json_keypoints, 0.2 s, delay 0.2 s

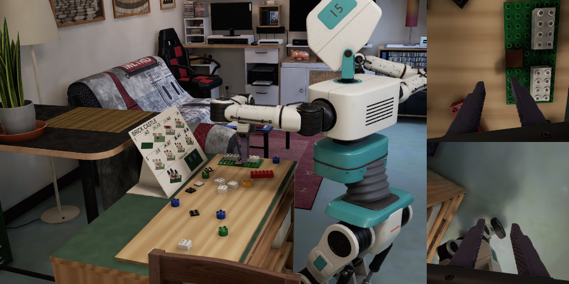R 280 -370 194, 0 0 -100, -63 -78 0, 44. L 486 124 64, 1 0 -100, 60 -80 0, 44. Base. Camera -897 1406 803, 74 -59 -33, -64 -77 -4
{"right": {"points": [280.5, -369.9, 314.2, 300.3, -345.4, 194.2, 260.3, -394.8, 194.3]}, "left": {"points": [485.5, 123.6, 184.2, 505.4, 98.3, 64.3, 467.0, 149.1, 64.1]}, "base": [0.0, 0.0, 0.000]}

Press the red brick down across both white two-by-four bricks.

{"right": {"points": [280.5, -369.7, 314.1, 300.4, -345.3, 194.0, 260.4, -394.7, 194.2]}, "left": {"points": [393.2, 133.8, 180.9, 417.1, 112.5, 60.9, 369.5, 154.8, 60.9]}}
